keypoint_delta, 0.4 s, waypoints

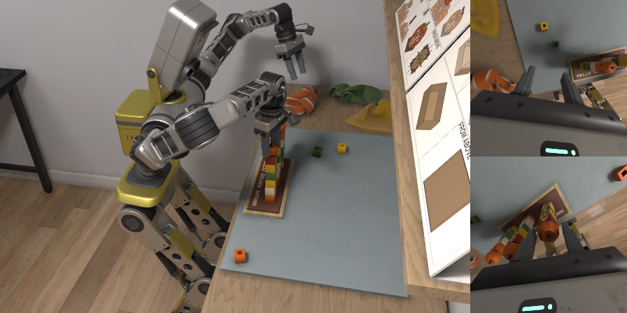R 75 794 1124, 0 100 0, -55 0 -83, 48. L 190 730 1479, 29 93 -23, -61 0 -79, 48. Base. Camera 1027, -2 59 81, 100 4 0

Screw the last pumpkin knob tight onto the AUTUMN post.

R500500500444500508557500491 L500500500 B500500500
